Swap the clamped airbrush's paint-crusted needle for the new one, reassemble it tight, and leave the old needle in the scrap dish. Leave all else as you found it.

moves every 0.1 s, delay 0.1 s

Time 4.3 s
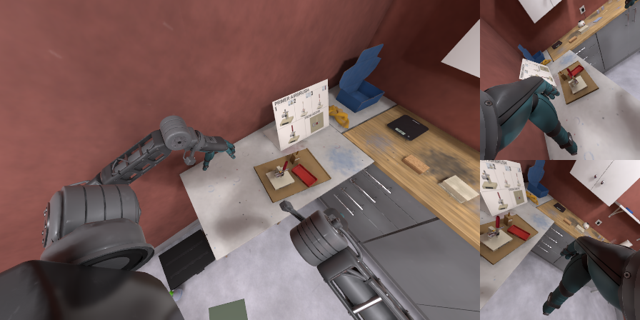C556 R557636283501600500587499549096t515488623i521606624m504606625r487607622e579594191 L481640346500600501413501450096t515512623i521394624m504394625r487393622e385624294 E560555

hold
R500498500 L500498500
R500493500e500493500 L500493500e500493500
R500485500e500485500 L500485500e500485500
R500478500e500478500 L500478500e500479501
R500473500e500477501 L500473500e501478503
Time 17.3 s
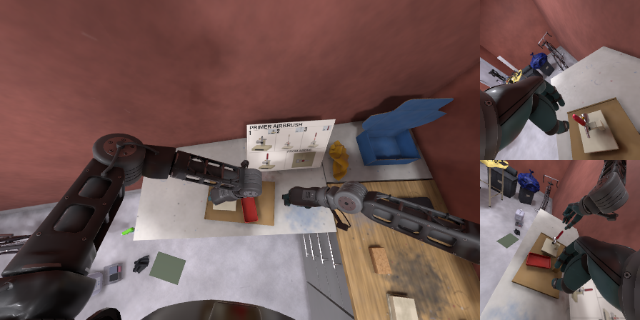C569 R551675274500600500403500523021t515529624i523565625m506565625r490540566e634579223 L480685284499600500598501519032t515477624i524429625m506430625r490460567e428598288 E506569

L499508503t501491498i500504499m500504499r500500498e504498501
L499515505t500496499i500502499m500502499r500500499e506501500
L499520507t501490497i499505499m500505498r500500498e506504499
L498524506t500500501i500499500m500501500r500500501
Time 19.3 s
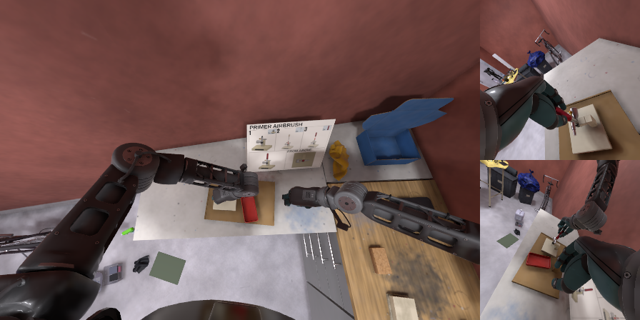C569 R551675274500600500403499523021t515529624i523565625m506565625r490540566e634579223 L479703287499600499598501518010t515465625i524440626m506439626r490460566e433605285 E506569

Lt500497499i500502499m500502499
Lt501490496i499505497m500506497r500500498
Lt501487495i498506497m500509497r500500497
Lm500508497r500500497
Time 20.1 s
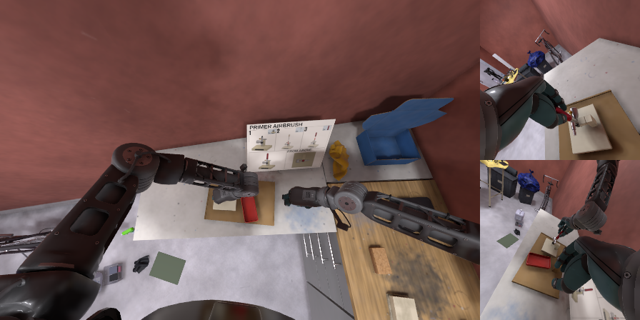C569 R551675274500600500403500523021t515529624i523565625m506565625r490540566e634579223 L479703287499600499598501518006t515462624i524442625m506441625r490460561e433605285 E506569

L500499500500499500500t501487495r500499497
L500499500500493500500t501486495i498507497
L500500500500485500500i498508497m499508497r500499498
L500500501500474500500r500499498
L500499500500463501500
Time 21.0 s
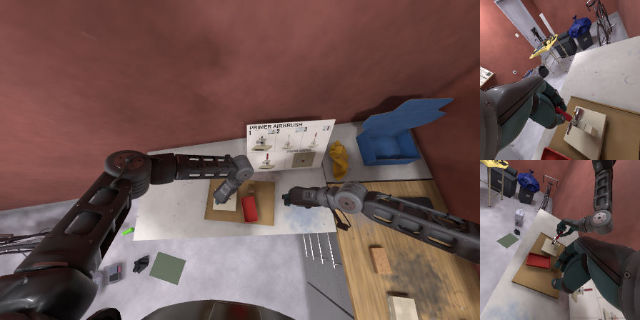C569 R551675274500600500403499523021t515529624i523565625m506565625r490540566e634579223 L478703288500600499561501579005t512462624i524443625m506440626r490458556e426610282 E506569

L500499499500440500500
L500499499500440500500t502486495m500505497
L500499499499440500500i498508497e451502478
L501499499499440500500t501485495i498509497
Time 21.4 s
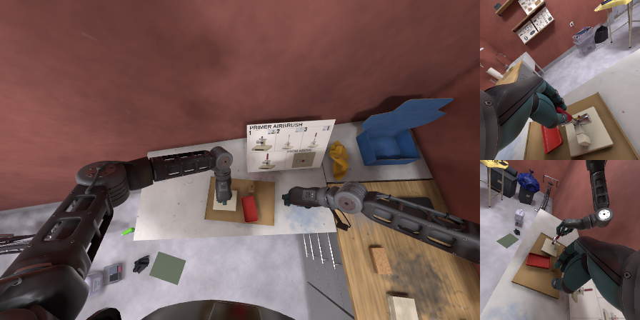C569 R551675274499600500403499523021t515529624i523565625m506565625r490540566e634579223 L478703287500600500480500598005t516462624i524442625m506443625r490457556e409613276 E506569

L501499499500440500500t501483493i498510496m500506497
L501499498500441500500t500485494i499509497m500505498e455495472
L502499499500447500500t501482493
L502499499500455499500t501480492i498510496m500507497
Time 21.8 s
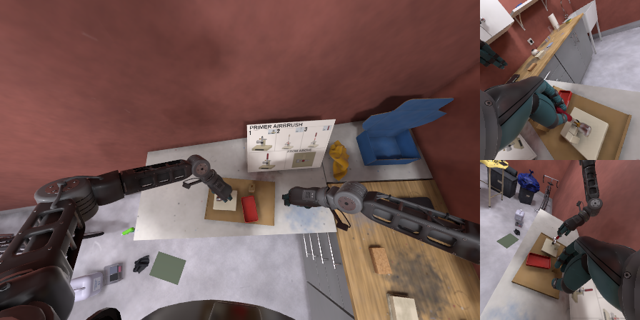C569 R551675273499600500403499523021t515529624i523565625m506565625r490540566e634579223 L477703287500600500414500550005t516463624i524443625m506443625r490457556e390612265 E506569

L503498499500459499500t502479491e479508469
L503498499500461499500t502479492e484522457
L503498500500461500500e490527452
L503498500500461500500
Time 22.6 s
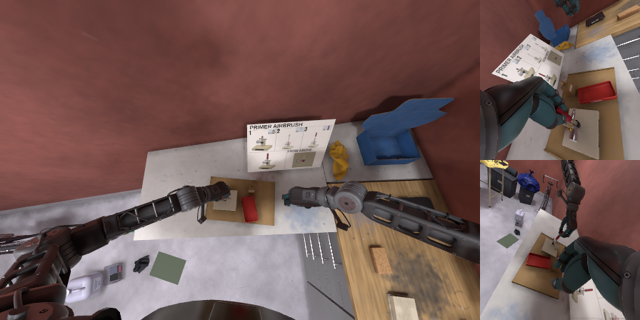C569 R551675273499600500403499523021t515529624i523565625m506565625r490540566e634579223 L477703286500600500421500439005t514463624i524444625m506443625r490457556e382626233 E506569

L502498503501442501500
L502498504501439501500e565536446
L501498504501438501500e573529458
L501498504500438501500e575522476
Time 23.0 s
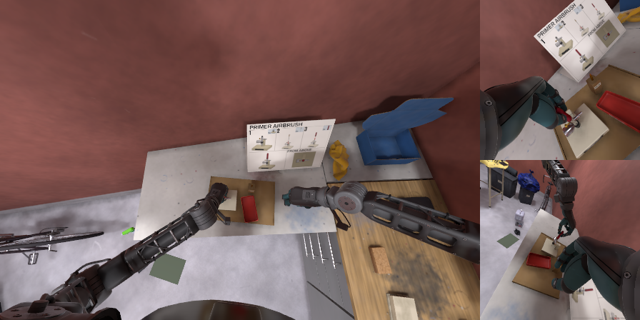C569 R551675273500600500403500523021t515529624i523565625m506565625r490540566e634579223 L478703286500600500485500401005t515463624i524444625m506443625r490457556e400641210 E506569

L502499502499441502500e560515505
L502498503500447502500e546510522
L501497504500458502500
L501498502500476502500
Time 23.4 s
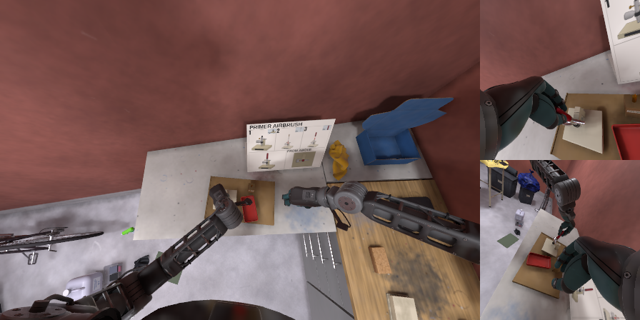C569 R551675274500600500403500523021t515529624i523565625m506565625r490540566e634579223 L478703286500600500562500421005t515463624i524444625m506443625r490457556e423648207 E506569

hold
L500498503500499501500
hold
Lt503486495i498505498m500506497
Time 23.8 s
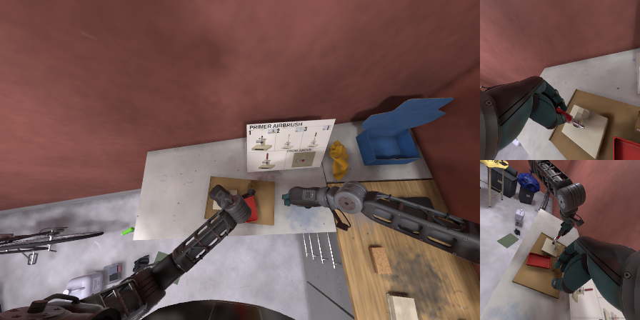C569 R551675273500600500403500523021t515529624i523565625m506565625r490540566e634579223 L478703286499600500577500436005t514463624i524444625m506442625r490457556e430648208 E506569

L500498503500498500500t501497499i500501499m500501499
L500498503500500500500t500501500i500498500m500498500
L501498502500509501500t500503500i500496500m500496500
L500498500501524501500t501505499i500493500m500493500r500500501e471497503
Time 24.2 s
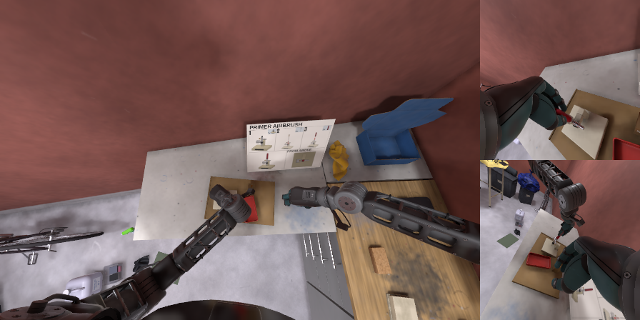C569 R551675274500600500403500523021t515529624i523565625m506565625r490540566e634579223 L478703286500600500577500436009t513466625i524443625m506441625r490457556e431648208 E506569

L499499499501542500500t502506499i500493500m500492500r500502505
L499500498500555500500t501505500i500495501m500496500r500501505e430486512
L499501497500562500500t501502501r500501505
L500500498500563500500m500501500r500501505
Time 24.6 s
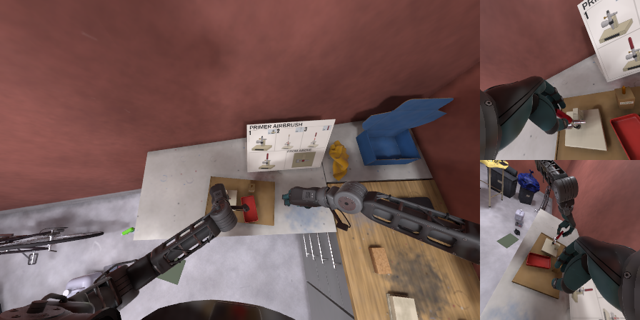C569 R551675273499600500403499523021t515529624i523565625m506565625r490540566e634579223 L478703286499600501527501404023t515472624i524435625m506433625r490458560e412646211 E506569

L500500498500563499500r500501504e435464539
L500500499500562499500r500501503
L499500500500559499500
L499501499500555499500
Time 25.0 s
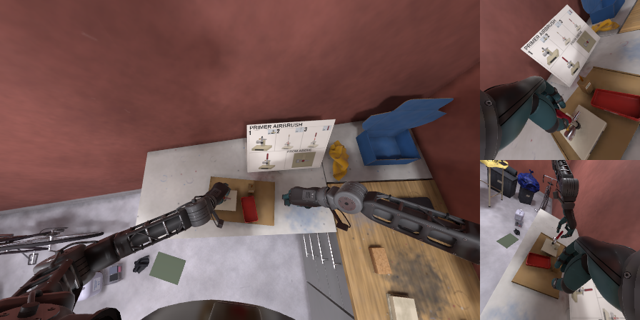C569 R551675274499600500403499523021t515529624i523565625m506565625r490540566e634579223 L478702286499600501444501417022t515472625i524435625m506434625r490460565e387633225 E506569

L499501500500548499500
L498501501500541499500
L499501500499537500500
L498502501500536500500
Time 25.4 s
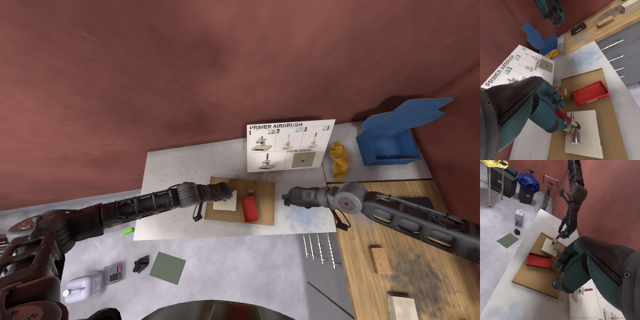C569 R551675274500600500403500523021t515529624i523565625m506565625r490540566e634579223 L478702286501600501406501467022t515472625i524435625m506434625r490460566e379618246 E506569

L499501501500536500500e512476541
L499501501500535500500
L499500501500536500500
L500501500499543500500
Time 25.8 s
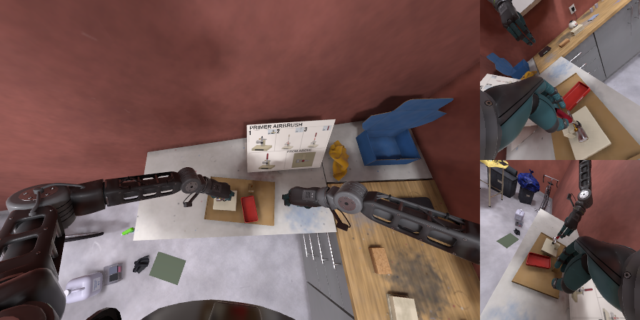C569 R551675274500600500403500523021t515529624i523565625m506565625r490540566e634579223 L478702287501600501401500514022t515472625i524435625m506434625r490460566e383609261 E506569

L501501501499552500500
L502500502500558499500e542504529
L501500501500561499500
L500500502500563500500
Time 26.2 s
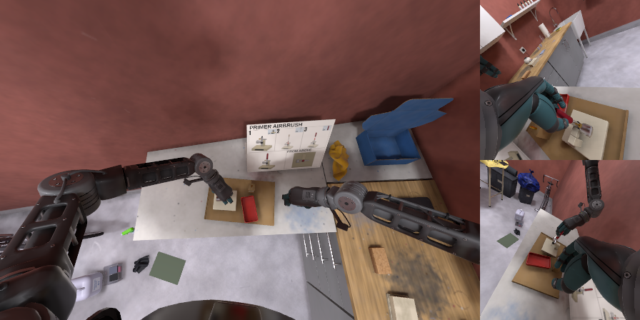C569 R551675274500600500403500523021t515529624i523565625m506565625r490540566e634579223 L478703287502600500435501576022t515472625i524435625m506434625r490460566e395610270 E506569

L500500501500563501500e554498525
L501500501501563501500
L500500502501563501500
L500501501501563501500e544491513
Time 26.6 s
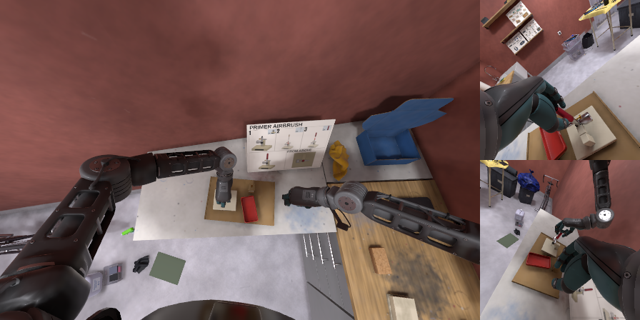C569 R551675274500600500403500523021t515529624i523565625m506565625r490540566e634579223 L478702287502600499517501598022t515472625i524435625m506434625r490460566e415610280 E506569

L500501501501563501500
L499500501501557501500
L500500500501547501500e521490507
L499500501501532500500
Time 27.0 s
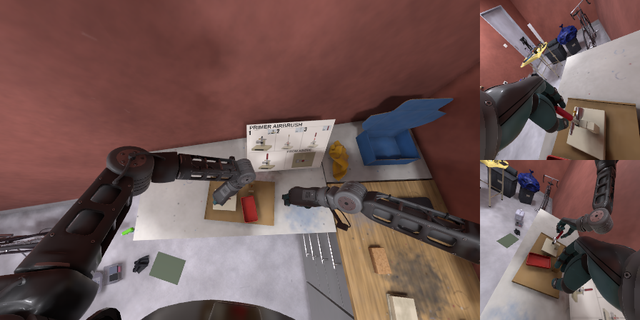C569 R551675274500600500403500523021t515529624i523565625m506565625r490540566e634579223 L479703287500600498584501554022t515472625i524435625m506434625r490460566e430607284 E506569

L500500501501515500500
hold
hold
L500500500500501500500t500498500i500502500
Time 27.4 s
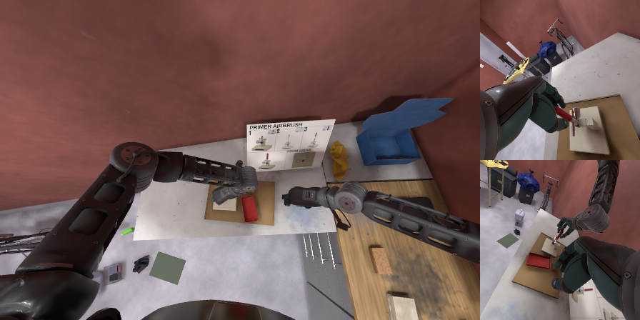C569 R551675274500600500403500523021t515529624i523565625m506565625r490540566e634579223 L479702287500600499593500536022t515472625i524435625m506434625r490460566e433604285 E506569

L500500500500507500500t500494500i500505500m500504501
L500500500500512500500t500494500i500506500
L500500500500513500500t500494500i500506500m500505500
L500500500500510500500t500494500i500506500m500506500
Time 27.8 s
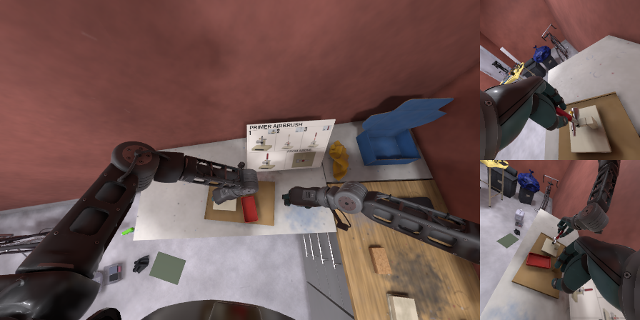C569 R551675274500600500403500523021t515529624i523565625m506565625r490540566e634579223 L479702287500600499597501525013t515466625i524440626m506438626r490460566e434604286 E506569

L500500500500504500500t500494500i499501500m500506500
L500500500500498500500t500500499m500506499
L500500500500487500500t500494497i499505498m500502498
L500500500500476500500t501489496i499508497m499504497r500499498
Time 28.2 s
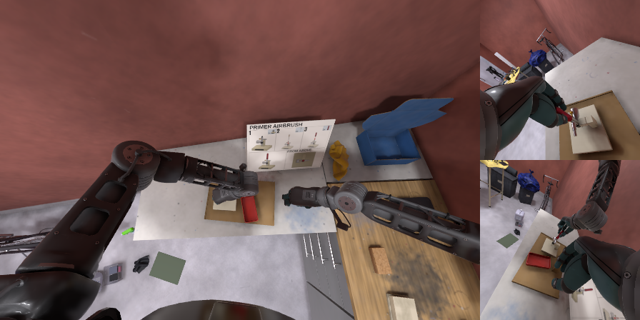C569 R551675274500600500403500523021t515529624i523565625m506565625r490540566e634579223 L479702287500600499598501522008t515465625i524441626m507442626r490460566e434603286 E506569

L500500500500461501500i499508498r500500497e489508495
L500499500500450501500i499506498r500500497
L500499500500444501500r500500497
L500499500500443500500t501489497i498507498m500504498r500500497e468509491
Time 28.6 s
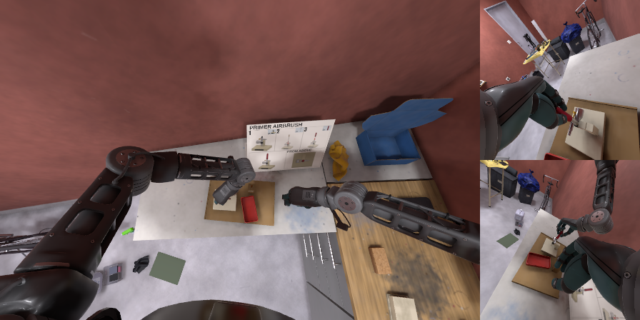C569 R551675274500600500403500523021t515529624i523565625m506565625r490540566e634579223 L478703287499600500569501572006t515464624i524443626m506442625r490460563e430607284 E506569

L500499500499442500500t501487496i498508498m500505498r500500497
L500499499499442500500t501486495i498508497r500500497e458505487
L500499499500443500500i498509497r500499497
L500499499500443500500i498508497
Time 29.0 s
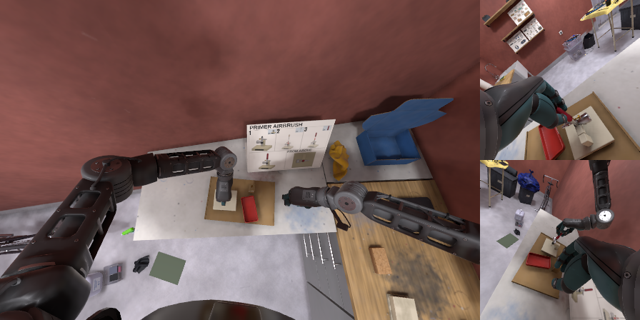C569 R551675274500600500403499523021t515529624i523565625m506565625r490540566e634579223 L478703287500600499495501600005t515464625i524443626m506443625r490459559e416610280 E506569

L500499498500443500500e451500477
L500499498500443500500r500499499
L500499498500444500500e456494475
L501499498500445500500
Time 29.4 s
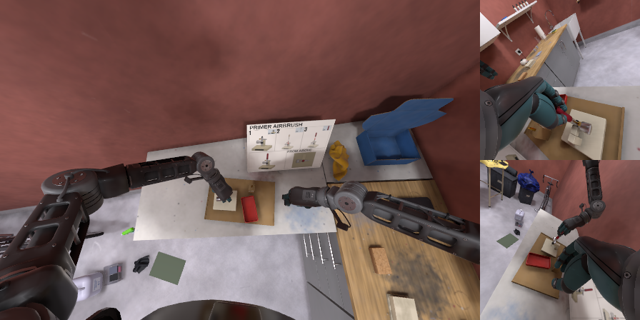C569 R551675274499600500403499523021t515529624i523565625m506565625r490540566e634579223 L477703287500600500424500565005t515464624i524444626m506443625r490458557e396611271 E506569

L501499498500453500500
L501499497500461499500
L501499498500466499500
L502499497500467500500e486509477
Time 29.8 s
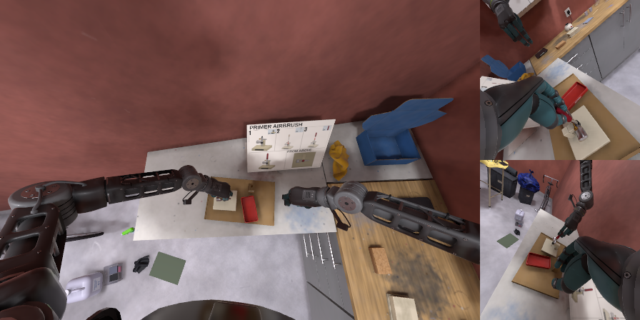C569 R551675274499600500403499523021t515529624i523565625m506565625r490540566e634579223 L477703287500600500400500507005t514464624i524444626m506443625r490458556e384609263 E506569

L503499498500467500500
L503499498501467500500
L503499498501466500500
L503499498501460501500
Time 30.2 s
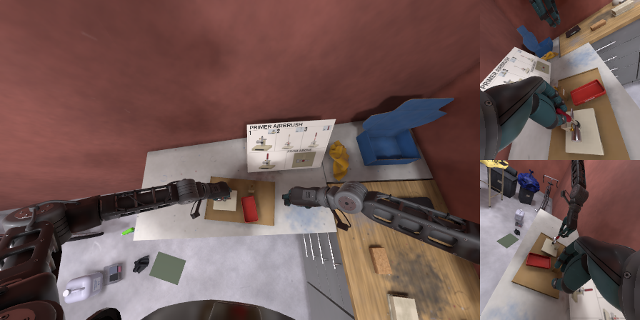C569 R551675274500600500403499523021t515529624i523565625m506565625r490540566e634579223 L477702286500600500408500462005t514464624i524445625m506443625r490458556e379614251 E506569

L503498499501453501500
L502498500501447501500
L502498500501444500500t504486496r500499499
L502498501501442501500e546538456
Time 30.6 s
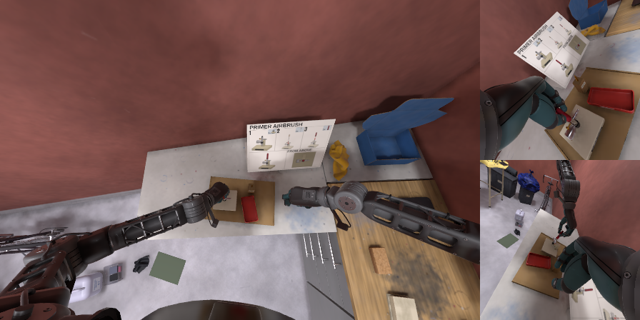C569 R551675274500600500403500523021t515529624i523565625m506565625r490540566e634579223 L478703286500600500451500413005t514463624i524445625m506442625r490458556e383628231 E506569

L502498501500442501500
L502498501500441502500
L501498501500441502500e569527477
L501498501500446502500
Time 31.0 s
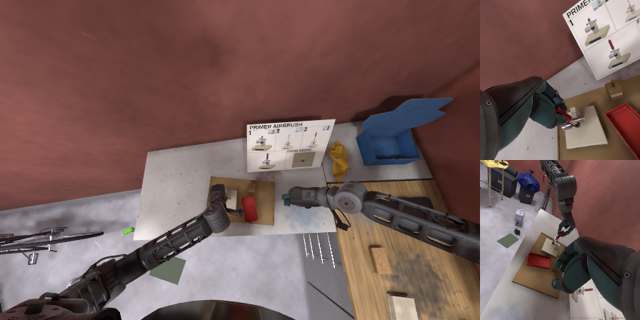C569 R551675273500600500403500523021t515529624i523565625m506565625r490540566e634579223 L478703285501600500530500404005t515463625i524444626m506443625r490457556e404643215 E506569

L501498501500453502500
L501498500500468502500
L501498500500485502500
hold
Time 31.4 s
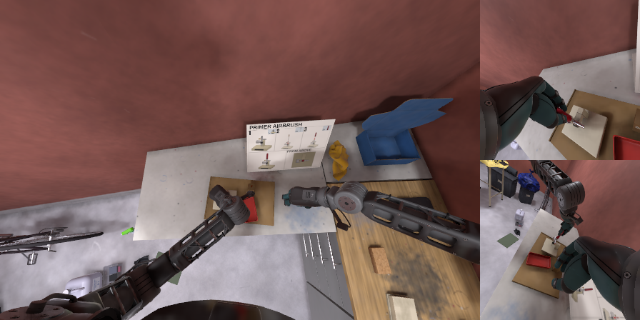C569 R552675274500600500403500523021t515529624i523565625m506565625r490540566e634579223 L478703285500600500576500435005t515463625i524444626m506443625r490457556e426648210 E506569

hold
L500499500500499500500t502487496
Lt501494498i499503499m500502499
L500499500500507500500t500501500i500499500m500499500
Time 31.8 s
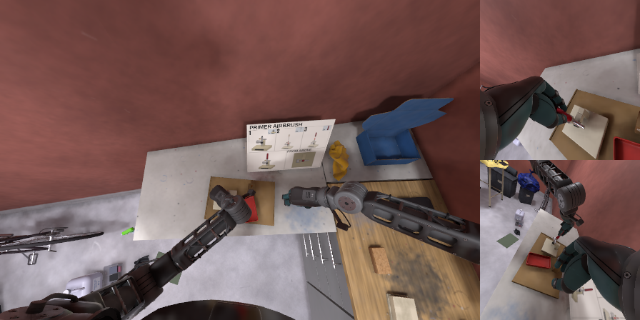C569 R551675274500600500403500523021t515529624i523565625m506565625r490540566e634579223 L478703285499600500577501437005t515463625i524444626m506443625r490457556e428648210 E506569

L500499500500519500500t500503500i500497500m500497500e475497504
L500499500500538500500t500504500i500496500m500496500
L499499500500553500500t500508500i500492500m500491500r500501503
L499500499501561499500t500506500m500492500r500503506e427478519
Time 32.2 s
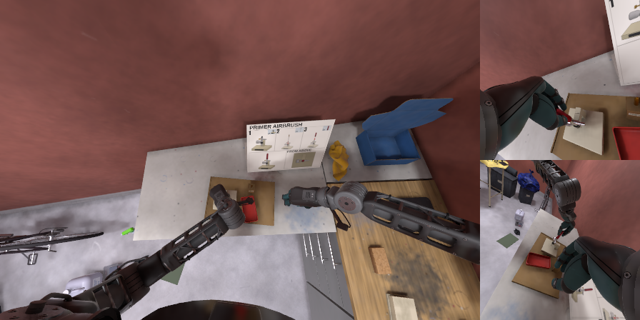C569 R552675274500600500403499523021t515529624i523565625m506565625r490540566e634579223 L479702286499600500550501413013t515467625i524440626m506438625r490457556e419647212 E506569

L499500499501562499500i499496500m500497500r500502507
L499500500500563499500m501501500r500501506
L500500499500562499500r500500504e446459544
L500500500500559498500r500500503
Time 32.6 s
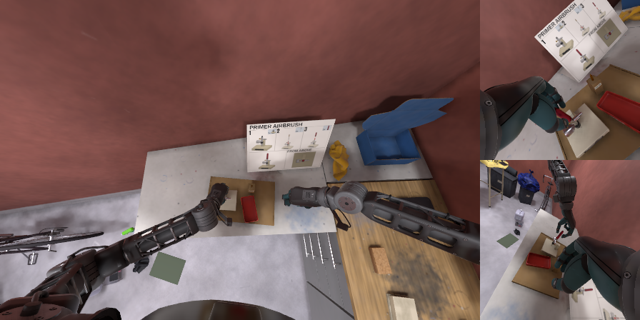C569 R551675273500600500403499523021t515529624i523565625m506565625r490540566e634579223 L478702286499600501466500406023t515472625i523434626m506434625r490459564e392637222 E506569

L499500500499555498500
L499500500499549499500
L499500501500541499500
L499500501499536499500
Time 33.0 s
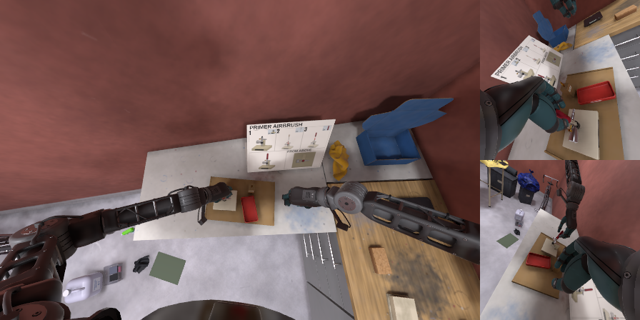C569 R551675274500600500403499523021t515529624i523565625m506565625r490540566e634579223 L478702286499600501412500453023t515472625i523434626m507434625r490459566e380621242 E506569

L499500501499535499500
L499500502500535499500
L500501501500534500500
L500500502499533500500
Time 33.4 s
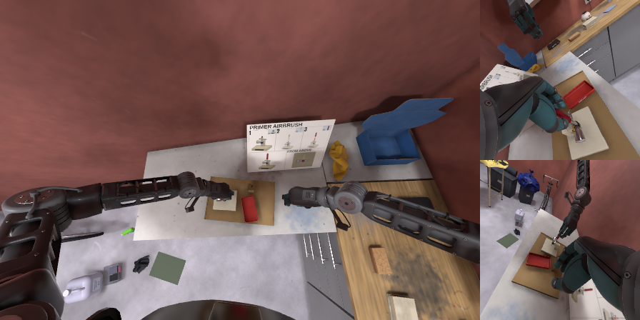C569 R551675274500600500403500523021t515529624i523565625m506565625r490540566e634579223 L477702286501600501400501500023t515472625i523434626m507434625r490459566e381609259 E506569

L501500502499537499500
L501500501500545499500
L501499501500552499500
L501499502500557499500
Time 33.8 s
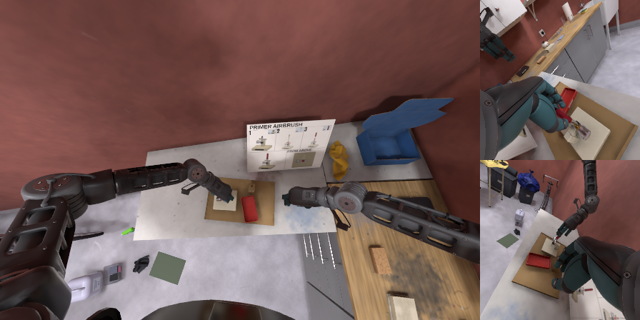C569 R551675274500600500403500523021t515529624i523565625m506565625r490540566e634579223 L478702287501600501415500553023t515472625i523434626m507434625r490459566e389608267 E506569

L501500502500560500500e550502528
L501501501501562500500
L501500501501563500500e554496524
L501501501501563500500
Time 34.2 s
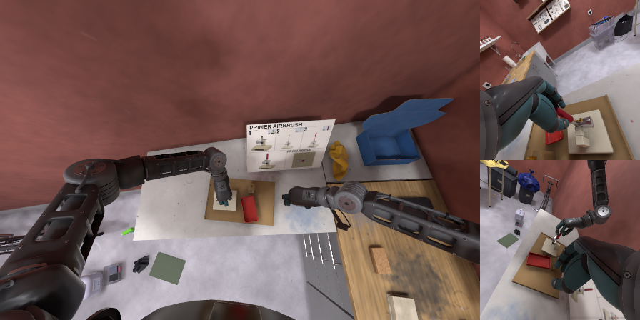C569 R551675274500600500403500523021t515529624i523565625m506565625r490540566e634579223 L478702287502600500483501598023t515472625i523434626m507434625r490459566e407610277 E506569

L501500501501562501500
L500501500501562501500e542491512
L500501500501561501500
L500500501501554500500
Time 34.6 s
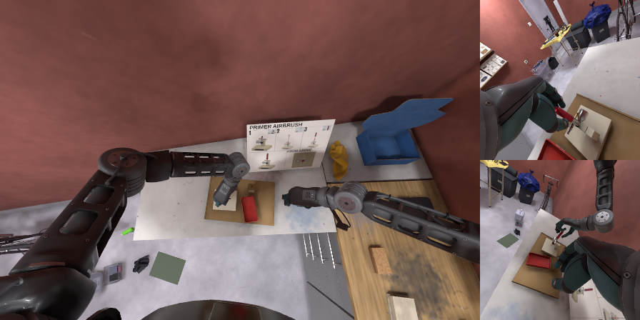C569 R551675274500600500403500523021t515529624i523565625m506565625r490540566e634579223 L478702287501600499564501577023t515472625i523434626m507434625r490459566e425607283 E506569

L500500500501542500500
L500500500501525500500
hold
hold
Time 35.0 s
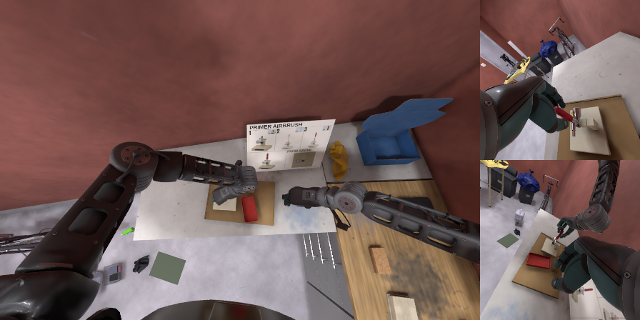C569 R551675274500600500403500523021t515529624i523565625m506565625r490540566e634579223 L479702287500600499593500536023t515472625i523434626m507434625r490459566e433604286 E506569

hold
L500501500500506500500t500494500i500507500m500505500
L500501500500513500500e506494503
L500500500500514500500t500494500i500507500m500505500
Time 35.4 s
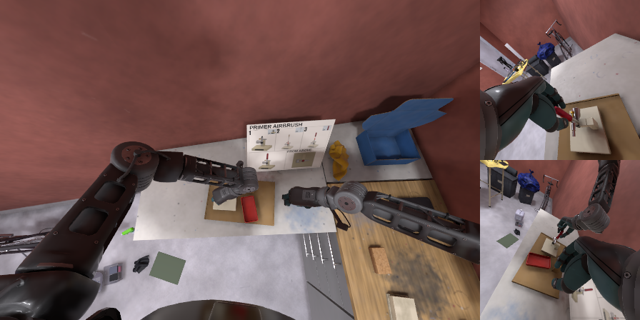C569 R551675274500600500403500523021t515529624i523565625m506565625r490540566e634579223 L479702287500600499595501531017t515469625i523438626m507437625r490459566e433604286 E506569

L500499501500510500500t500494500i500507500m500505500
L500500500500504500500t500494500i500502499m500505500
L500500499500498500500t500499500m500506500
L500500499500487500500t501494497i499506498m499502498
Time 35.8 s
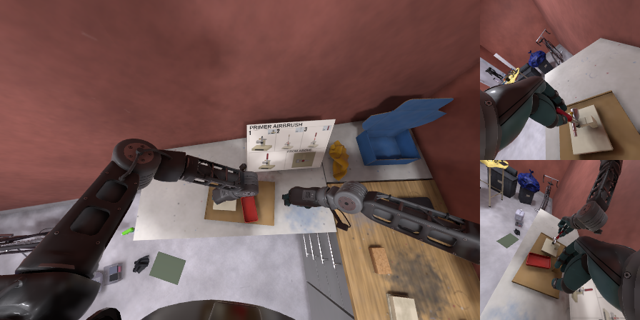C569 R551675274500600500403500523021t515529624i523565625m506565625r490540566e634579223 L479702287499600499598501520008t515465626i524442626m507441626r490459566e435602287 E506569

L500500500500476500500t501490496i499509498m499504497r500500497
L501500501500461500500t501489496
L500500500500450501500r500500497
L500500500500444501500t501489497r500500497e475510493
